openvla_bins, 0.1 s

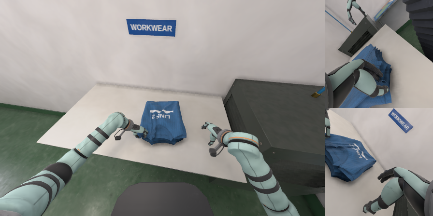R 220 136 537, -2 55 84, -14 -83 54, 70, tips 13 -2 104, 18 80 105, 4 80 105. L -132 179 678, 1 68 73, -99 11 -8, 25, tips 12 -20 105, 18 -58 106, 3 -58 104. Base. Head 0 45. Camera 688, 0 -69 -73

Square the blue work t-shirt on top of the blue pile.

128 128 128 128 128 128 221 128 128 128 128 128 128 128 128 128 128 128 128 128 128 128 81 128 128 128 128 128 128 128 128 128 128 128 128 128 128
